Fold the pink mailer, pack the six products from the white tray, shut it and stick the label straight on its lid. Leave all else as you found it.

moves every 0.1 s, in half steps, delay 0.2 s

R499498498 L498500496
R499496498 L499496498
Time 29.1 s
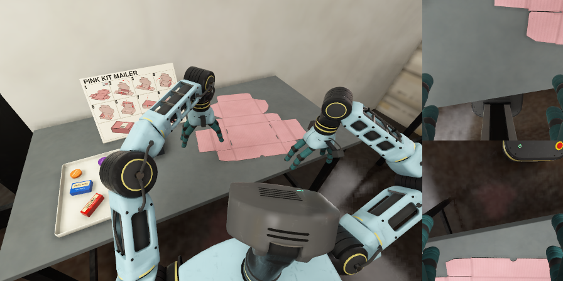C545 R580629360500600500402500480112t519434631i519566631m481566631r481434631e635610323 L491624380500600500598500521112t519566631i519434631m481434631r481566631e456585313

R498486496e500488500 L499486498e501490502
R498474496e500474500 L499474498e501476502
R498458496e500458500 L498460496e500460500
R498448496e498450501 L498448496e503454501
R499436498e495444503 L498436496e505452502
R497438499e496446502 L499438498e504452503
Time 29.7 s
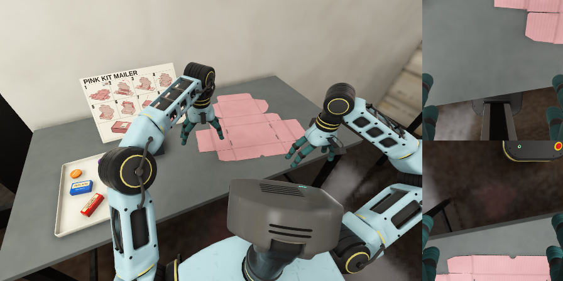C545 R580624360500600500402500480112t519434631i519566631m481566631r481434631e635604322 L491619380500600500598500521112t519566631i519434631m481434631r481566631e456579313

R497444499e499448503 L498444496e502450504
R498450496e500448500 L498450496e501450502
R498450496e500450500 L498450496e501450502
R498448496e498450501 L499448498e501452502
R499446498e499448503 L499448498e502450504
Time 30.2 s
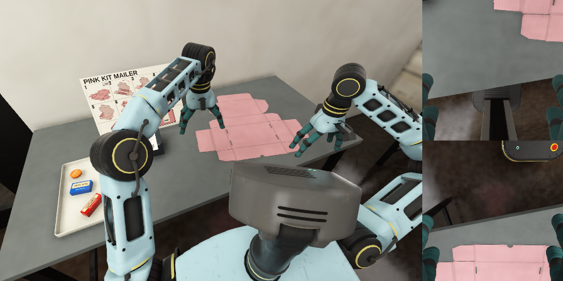C545 R580611360500600500402500480112t519434631i519566631m481566631r481434631e635592323 L491606380500600500598500521112t519566631i519434631m481434631r481566631e456568313

R499446498e500448500 L497448499e501448502
R499446498e500446500 L496446497e501448502
R498448496e500448500 L498448496e501450502
R498448496e498448501 L498448496e501450502
R498448496e498448501 L498448496e501450502
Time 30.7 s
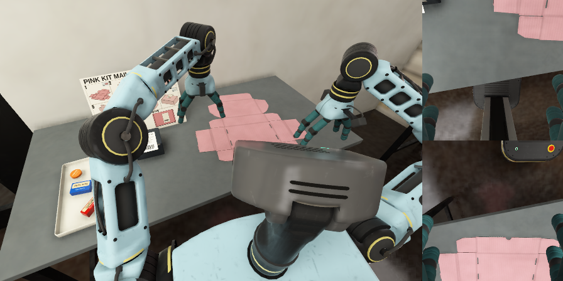C545 R580600361499600500402500480112t519434631i519566631m481566631r481434631e635580323 L491594380500600500598500521112t519566631i519434631m481434631r481566631e456556314

R498448496e499450503 L498450496e501450502
R498450496e501450502 L498452496e501450502
R498458496e503454501 L498458496e498450501
R497470499e502462499 L498468496e496460502
R497482499 L498482496e496476502
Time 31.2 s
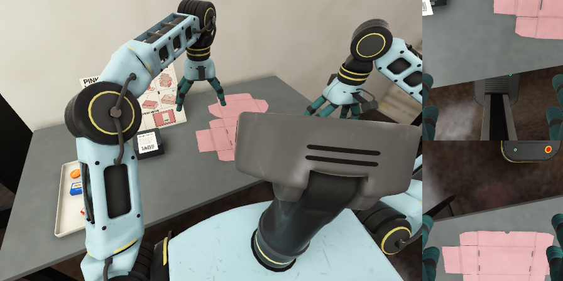C545 R580588360500600500402500480112t519434631i519566631m481566631r481434631e635569323 L491583380500600500598500521112t519566631i519434631m481434631r481566631e456545313

hold
hold
R498498496
hold
hold
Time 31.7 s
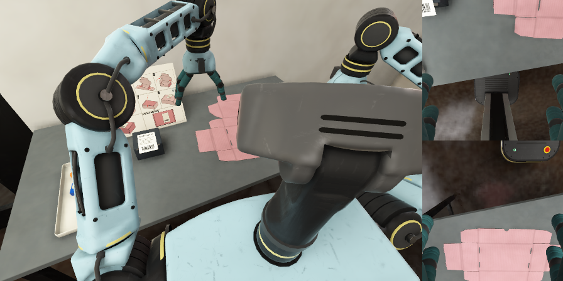C545 R580586360500600500402500480112t519434631i519566631m481566631r481434631e635567323 L491580380500600500598500521112t519566631i519434631m481434631r481566631e456541313

B502499500
B507494500
B514487499
B523479498
B531473498
B538467498
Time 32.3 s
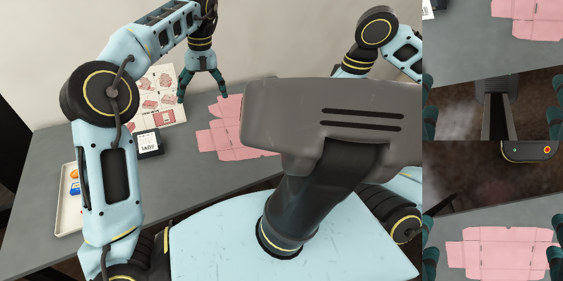C545 R583585366500600501402500480112t519434631i519566631m481566631r481434631e639566329 L494580385500600500598500520112t519566631i519434631m481434631r481566631e460542320

L502500504 B543462497
B546458496
B549456496
B551454497
B551454497
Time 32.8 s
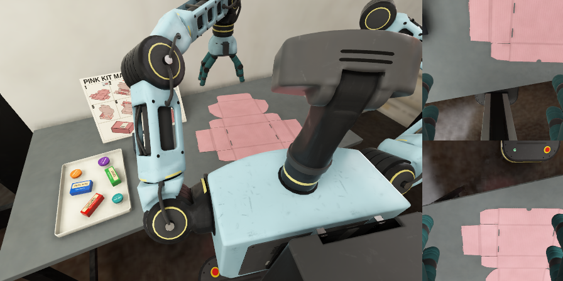C545 R600586393500600500402500481112t519434631i519566631m481566631r481434631e655567354 L511580413500600500598500519112t519566631i519434631m481434631r481566631e476542348

B549456497
B546459497
B542463497
B537468497
B530474498
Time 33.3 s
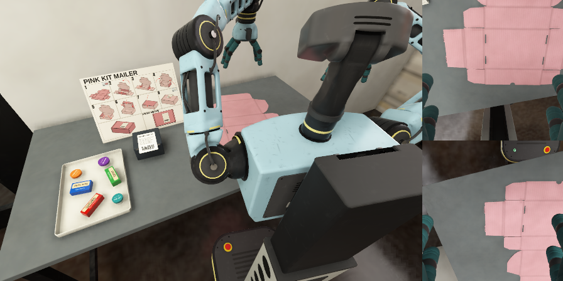C545 R619586421499600500402499482112t519434631i519566631m481566631r481434631e673566382 L530580443500600500598500518112t519566631i519434631m481434631r481566631e493541377

B522480499
B514487499
hold
hold
hold
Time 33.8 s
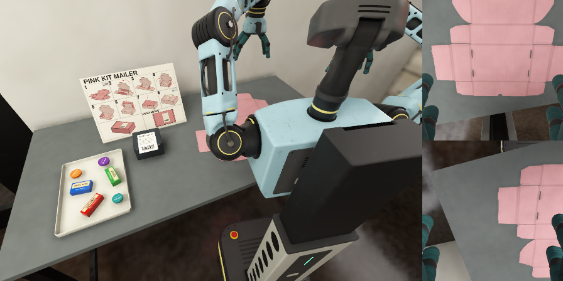C545 R627586433499600500402499483112t519434631i519566631m481566631r481434631e681566393 L538580455500600500598500517112t519566631i519434631m481434631r481566631e500541389

hold
hold
hold
hold
hold
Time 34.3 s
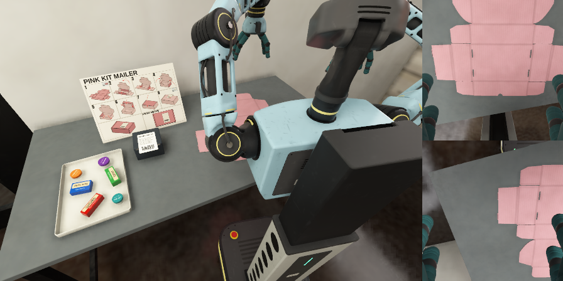C545 R626586433499600500402499483112t519434631i519566631m481566631r481434631e681567393 L538580455500600500598500518112t519566631i519434631m481434631r481566631e501542389

hold
hold
hold
hold
hold
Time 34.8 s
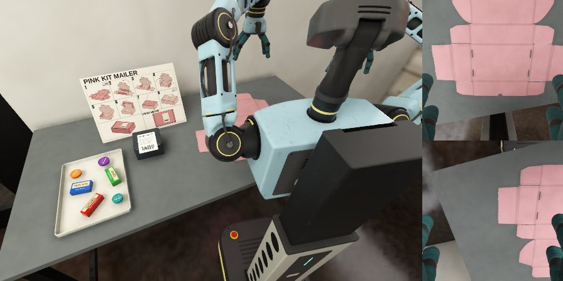C545 R626586432500600500402500483112t519434631i519566631m481566631r481434631e681566393 L538580455500600500598500518112t519566631i519434631m481434631r481566631e501542389

hold
hold
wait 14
L481518503498466492500t500494500i500506500m500506500r500494500
L464538509497430484500t500488500i500512500m500512500r500488500e452510501
L450554511496406478500t500488500i500512500m500512500r500488500e429516501
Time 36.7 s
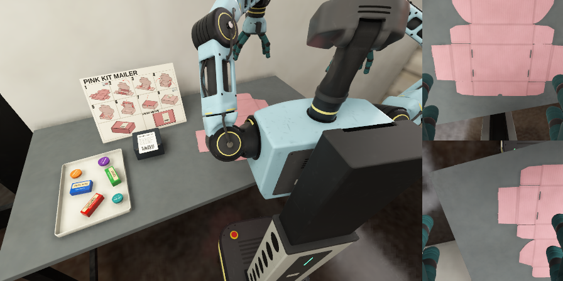C545 R626586432499600500402499483112t519434631i519566631m481566631r481434631e681566393 L537581455501600500598499522112t519565631i519435631m481435631r481565631e500542389

L446558513494400478500t500489500i500511500m500511500r500489500e420524501
L446556513491400478500t500489500i500511500m500511500r500489500e420530501
L450554511489400477500t500489495i500511497m500511497r500489497e423536502
L450554511484400477500t500489489i500511492m500511492r500489492e430538498
L450556511481400476500t500484482i500514485m500514485r500486485e434540497
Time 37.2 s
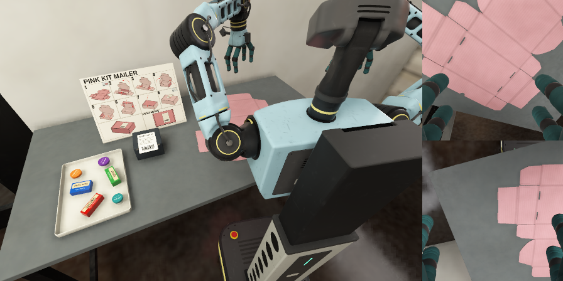C545 R626586432499600500402499483112t519434631i519566631m481566631r481434631e681567393 L527593458518598501555489583076t519545630i519453631m481453631r481547631e483547389

L448558512477402476500t500486485i500515483m500515483r500485483e440540496
L450558511474404475500t500490490i500513486m500513486r500487486e441546498
L451556513470404475500t500498500i500506498m500506498r500494498e447546497
L451556513467406474500t500499499i500503497m500503497r500497497e448554499
L451556513465406475500t500496497i500506497m500506497r500494497
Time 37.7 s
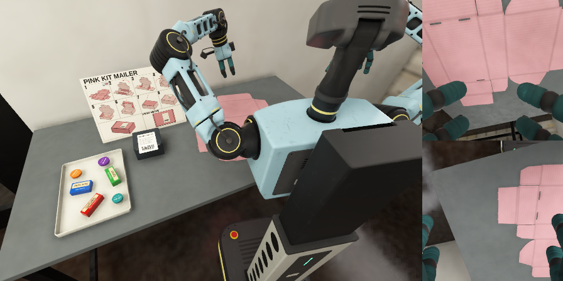C545 R626586432499600500402499483112t519434631i519566631m481566631r481434631e681567393 L516606462535594504481503598039t519527612i519472613m481472613r481528613e469556388

L451558513463408474500t500489493i500515491m500515491r500485491e458550496
L450558511460410473500t500499499i500502498m500502498r500498498e464546495
L450556511456412470500t500504501i500496500m500496500r500504500e468550498
L451556513452414470500i500492502m500492502r500508502e471556501
L451556513450414471500t500503501
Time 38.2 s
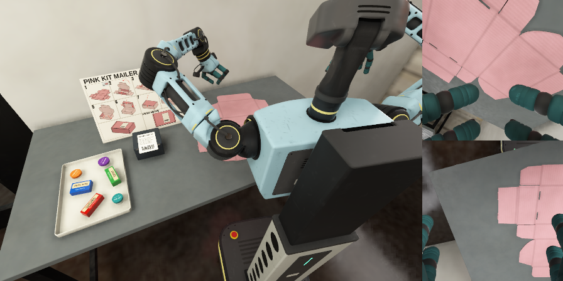C545 R626586432499600500402500483112t519434631i519566631m481566631r481434631e681567393 L506619465550586507427538557029t519524610i519478610m481478610r481522610e460566387

L451558513448416470500
L452556512450422471500e484544499
L468538507465446479500e487538500
hold
hold
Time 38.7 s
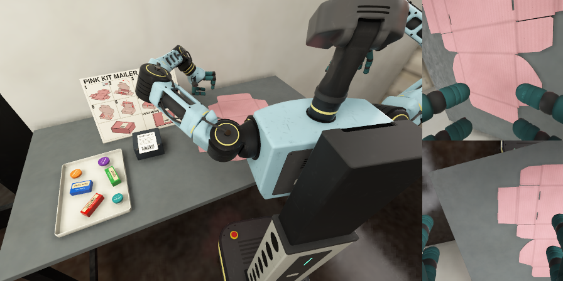C545 R626586432500600500402500483112t519434631i519566631m481566631r481434631e681567393 L496631468563577510424564490037t519526611i519474611m481474611r481526611e455577387

hold
hold
hold
L499500498
hold
L500500496
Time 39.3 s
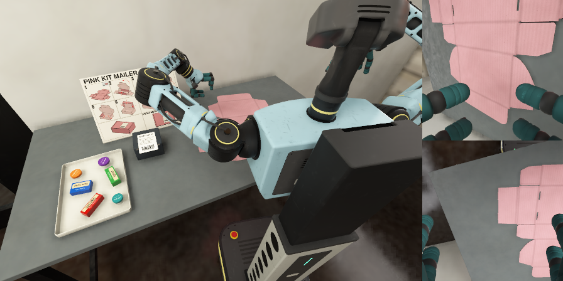C545 R626586432500600500402500483112t519434631i519566631m481566631r481434631e681566393 L495631469563576511425564487037t519526611i519474611m481474611r481526611e455578386

L500498496
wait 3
R499500498
R495504507504504498500
R488510521510508493500
R479516539519516489500
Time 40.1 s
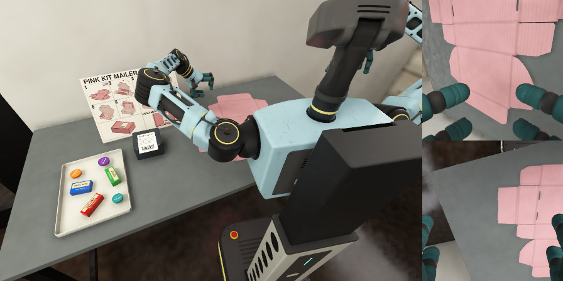C545 R626586433500600501401500483112t519434631i519566631m481566631r481434631e681566393 L495631468563576511425564487037t519526611i519474611m481474611r481526611e455578386

R468524558528520484500
R457532577540524481500e462462527
R446538595549522478500e450454534
R435540608561518479500e438450537
R417542616571508481500e425452543
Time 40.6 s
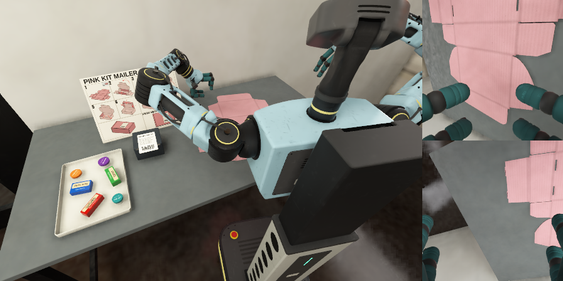C545 R619592448514597521401515500112t519434631i519566631m481566631r481434631e674560398 L495631468563577511425564487037t519526611i519474611m481474611r481526611e455578386

R395546618580494486500e412454547
R365550611582474491500e400458551
R332562589580452499500e388466553
R296576555568430511500e383480553
R261588517547414537500e395504554
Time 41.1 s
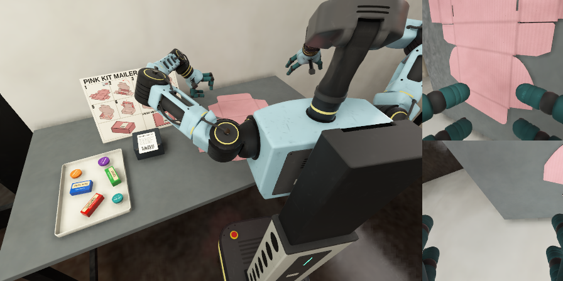C545 R594602474520569570403524505112t519434631i519566631m481566631r481434631e653549409 L495631468563577511425564487037t519526611i519474611m481474611r481526611e455578386

R240594469518400565500e418530556
R237602408486390576500e442552559
R264614339456382570500e454568560
R309624277433376550500e459578558
R364612235426372527500e466584552
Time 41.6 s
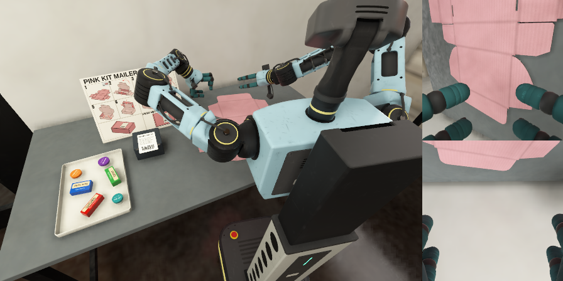C545 R537623466443551564420485441112t519434631i519566631m481566631r481434631e633555422 L495631468563576511425564487037t519526611i519474611m481474611r481526611e455578386

R414568228439366507500
R462524254463366498500e487584537
R506504303486374489500e495582531
R544514363506388477500e498582528
R567532427524406466500e498582523
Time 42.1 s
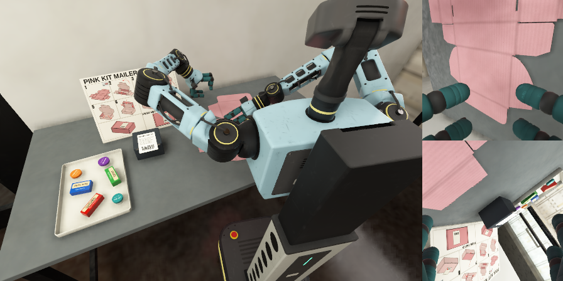C545 R516637409422555470499451413112t519434631i519566631m481566631r481434631e626570430 L495631468563576511425564487037t519526611i519474611m481474611r481526611e455578386

R577546485535426458500e498578519
R577554534544448454500e495572513
R572552570551466453500e494566510
R565544593553484454500e496556506
R562532603552496457500e497548504
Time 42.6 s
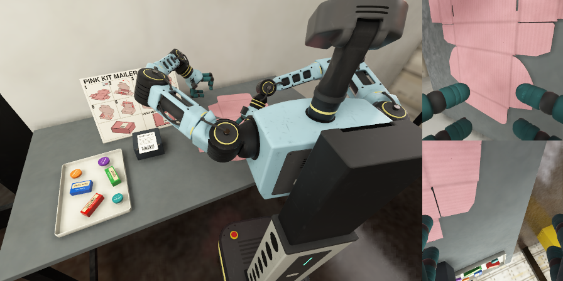C545 R533648405466583456534467412112t519434631i519566631m481566631r481434631e626586434 L495631468564576511425564487037t519526611i519474611m481474611r481526611e455578386

R556522606550506460500e497544504
R551512600545512465500e496540502 Le502502504
R545504587540516472500e496530500
R539500570532514478500e497526499
R532498551524512481500e497520499
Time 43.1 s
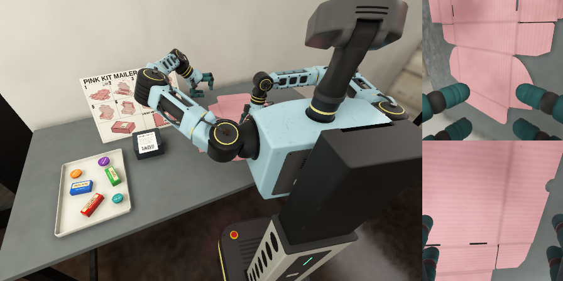C545 R545653428492599488524491403112t519434631i519566631m481566631r481434631e626596435 L495631468563576511425564487037t519526611i519474611m481474611r481526611e454578386

R520496532516508488500e497514499
R511498514e496504500
hold
R503498501
hold
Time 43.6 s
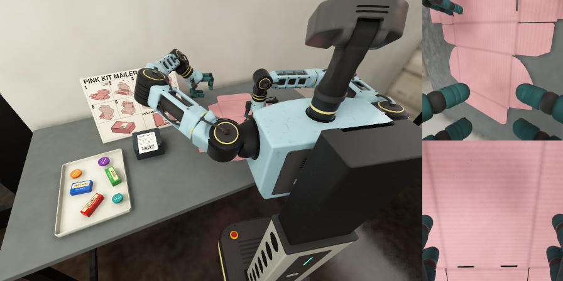C545 R549653436500600500518500402112t519434631i519566631m481566631r481434631e626598435 L495631468564576511425565487037t519526611i519474611m481474611r481526611e454578386

hold
hold
hold
R503498496
R505498496
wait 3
R502524499t500504500i500496500m500496500r500504500
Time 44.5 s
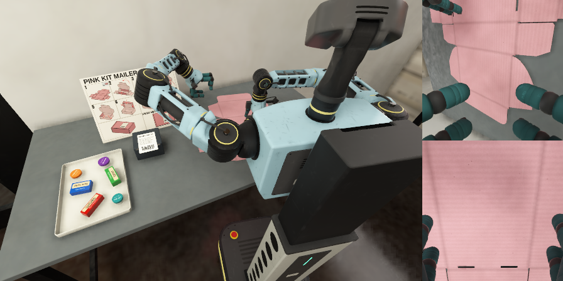C545 R550652435500600500518500402112t519434631i519566631m481566631r481434631e626598435 L495631468564576511425565487037t519526611i519474611m481474611r481526611e454578386

R503548501t500507502i500490503m500490503r500510503
R504568500500502500500t500503500i500497500m500497500r500504500
R504568500t500508502i500487503m500487503r500513503
R504562498t500499499i500502499m500502499r500498499
R504552498501500502500t500507501i500489502m500489502r500510502
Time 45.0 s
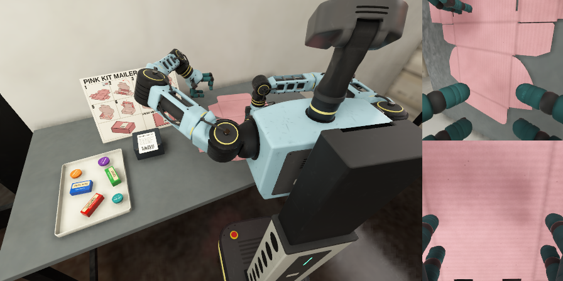C545 R550663436501600500518500402102t519440632i519559633m481559633r481442633e626602434 L495631468564576511425564487037t519526611i519474611m481474611r481526611e454578386

R502540499t500496499i500506498m500506498r500494498
R504532498t500497499
R504520498
Rt500497499i500507498m500506498r500494498
Rt500498499i500507498m500504498r500495498
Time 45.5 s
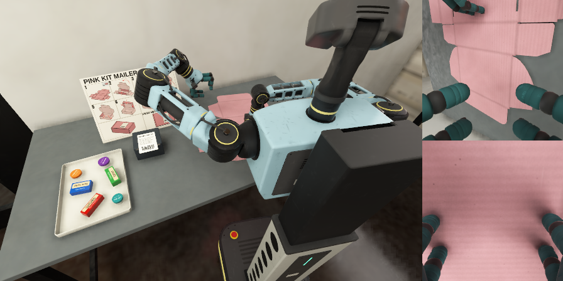C545 R550670436500600500518500402102t519439632i519557632m481560632r481441632e626606434 L495631468564576511425565487037t519526611i519474611m481474611r481526611e454578386

Ri500507497
Ri500507498m500502499
Ri500506498r500497499
hold
L503498501
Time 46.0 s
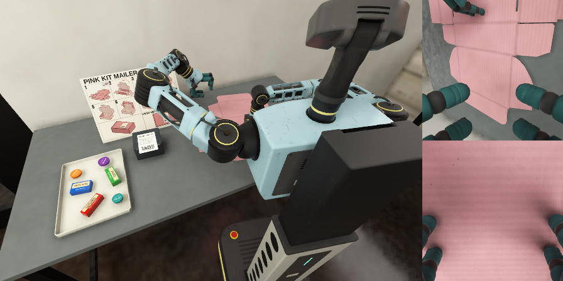C545 R550670436500600501518501402109t519438631i519563630m481563630r481437630e626606434 L495631468564576511425565487037t519526611i519474611m481474611r481526611e455578386

Ri500503500m500500501r500498500 L505498502
Ri500502500
Rm500499500r500499500
Ri500501500m500499500
Rm500498500r500500501
Rt500500501m500498501r500501501
Ri500501500 B497498502
Ri500500501 B490493507
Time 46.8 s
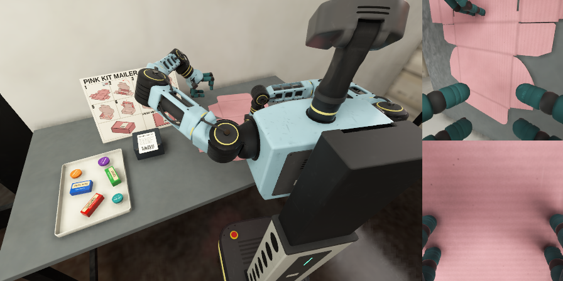C545 R550670436500600501518501402109t519438631i519563631m481563630r481436631e626606434 L495631468564576511425565487037t519526611i519474611m481474611r481526611e455578387

Rm500498501r500502500 B479485515
Ri500501500 B468476523
Rt500505502i500496501m500495502r500507503 B459470529
Rt500510503i500488503m500489503r500514505 B453466533
Rt500514503i500482503m500483503r500520505 B450463535
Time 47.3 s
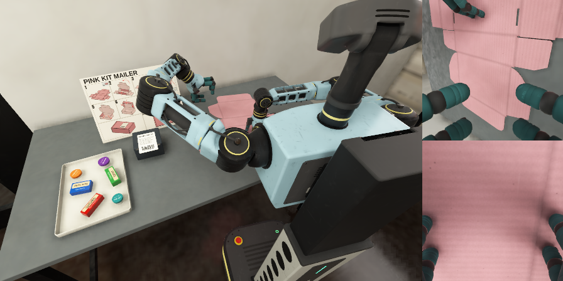C545 R555670424500600499524499403112t519434630i519562631m481561631r481435630e632606426 L499631453563576515426565482037t519526611i519474611m481474611r481526611e463578368

Rt500512503i500484503m500485503 B450463535
Rt500508501i500490501m500492501r500513502 B453465534
Rt500502500i500501500m500503500r500506500 B458469530
Rt500498499i500508499m500509499r500500499 B466475524
Rt500495499i500512499m500511499r500497499 B476483517
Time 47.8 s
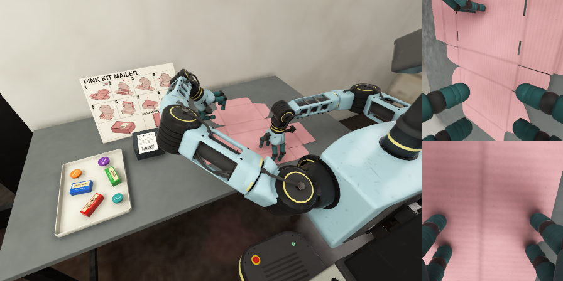C545 R568669401500600499535499407080t519447633i519543634m481544634r481448634e643606413 L509631422560576523429565473037t519526611i519474611m481474611r481526611e484578335

Rt500495499i500514499m500509498r500496499 L497502504 B487491509
Ri500514499m500507499r500495500
R500520500t500497500i500515499m500505499r500496500
Rm500504499r500495499
Rt500498500i500514498
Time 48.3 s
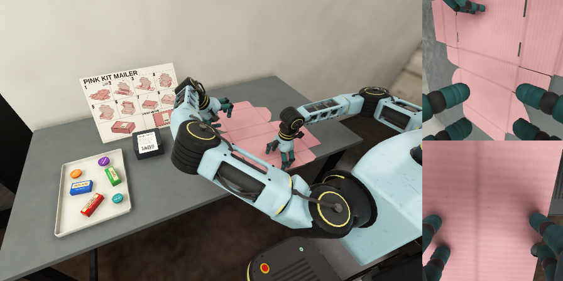C545 R572669395501600499539499408088t519441632i519546634m481557633r481447633e646606409 L512631415560576525429564471037t519526611i519474611m481474611r481526611e490578326

Rt500498499i500518497m500504499r500490498
Ri500521496m500503499r500491498
Rt500498499i500523495r500491498
Ri500520494
Ri500511496
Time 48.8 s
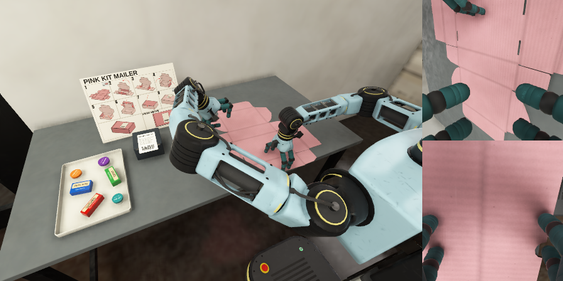C545 R572670395500600500539500408109t519437631i519562631m481561631r481437631e646606409 L512631415560576525429564471037t519526611i519474611m481474611r481526611e490578326

Ri500498500r500498499
Rt500502501i500492503
R501500502500500500500t500503501i500491503r500499499
R498486505
R495468512i500495501
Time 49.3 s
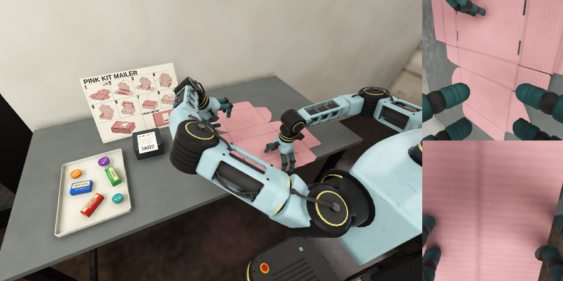C545 R572671395499600503539503408112t519437631i519566630m481562631r481436630e647606409 L512631415560576525429565471037t519526611i519474611m481474611r481526611e490578326

R483464533497504499500r500501501
R467474561497506499500r500503501
R455490582497508499500t500499500i500500501
R449498592497508499500
R457512581498508501500
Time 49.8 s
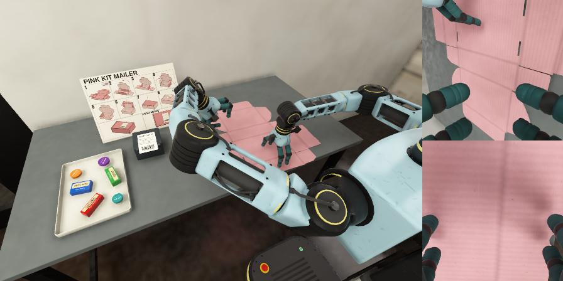C545 R566666404500600501536501407106t519439631i519561631m481562631r481437631e643604409 L512631415559576525429564471037t519526611i519474611m481474611r481526611e490578326

R468526558
R484534532
R495536513
R504528498
R510522488i500499500
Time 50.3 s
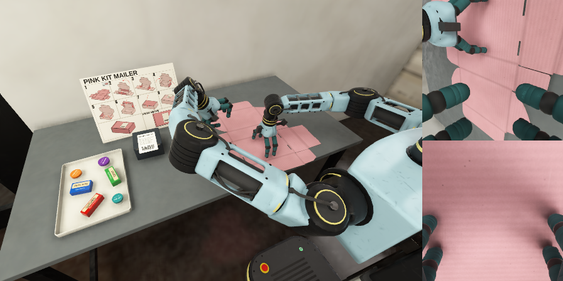C545 R560670416500600500533500406108t519438631i519563631m481562631r481438631e635606406 L512631415560576525429564471037t519526611i519474611m481474611r481526611e490578326

R515522480500498500500t500501500i500499500
R518522473r500501501
R521520470t500504501
R521520470503498501500r500504502
R522520472t500505502
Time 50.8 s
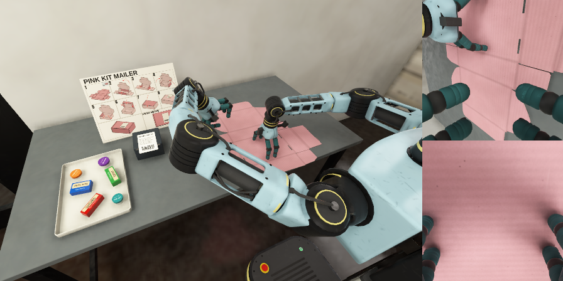C545 R561670413500600499534499406110t519435630i519562631m481561631r481435630e637606407 L512631415560576525429565471037t519526611i519474611m481474611r481526611e490578326

R520520472502496499500t500506502r500505502
R522520472t500506502
R521520470t500507502r500506502
R519520475
R514520482500498500500t500507502r500506502
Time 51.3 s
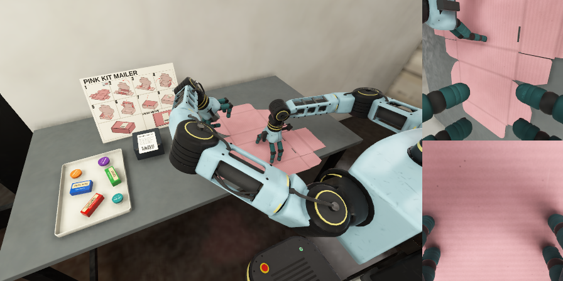C545 R565670408500600500535500406109t519436630i519562631m481562631r481436631e641606408 L512631415560576525429565471037t519526611i519474611m481474611r481526611e490578326

Rr500507502
Rt500507502
hold
Rt500508502i500499500r500508502
R510520488 L498518510
R515520477500498500500t500508503 L491552527
R521520470500496500500i500499501r500508503 L485580543
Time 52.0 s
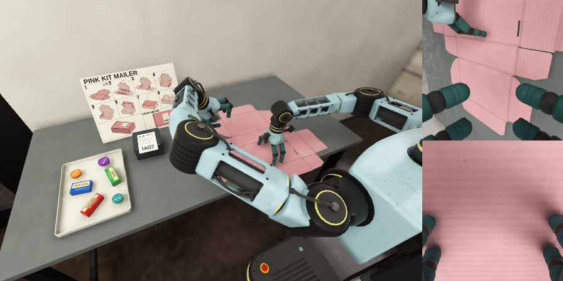C545 R565670406500600500535500406109t519437630i519562631m481562631r481437631e642606408 L512631415560576525429565471037t519526611i519474611m481474611r481526611e490579327

R524520466 L483594548500498500500
R525520465499496498500 L485594547
R524520464499496498500t500508502 L489592541
R524520464r500508502 L496586533502498504500
R524520464497496499500m500500501 L502582521
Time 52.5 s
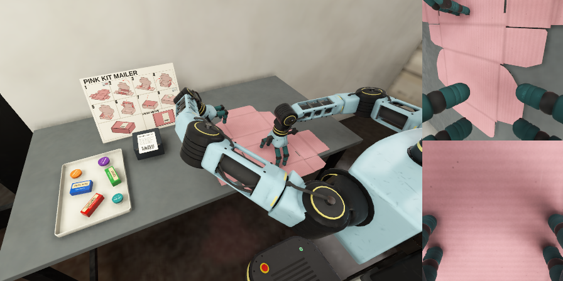C545 R568670401500600501537501407108t519438631i519562631m481562631r481438631e645606409 L508649424560576524430565470037t519526611i519474611m481474611r481526611e496591340

R526520463497496499500 L509574513
R526520463497496499500i500498501 L511570508
R524520464r500507501 L511554504
R524520464499496498500 L507530501
R521520470
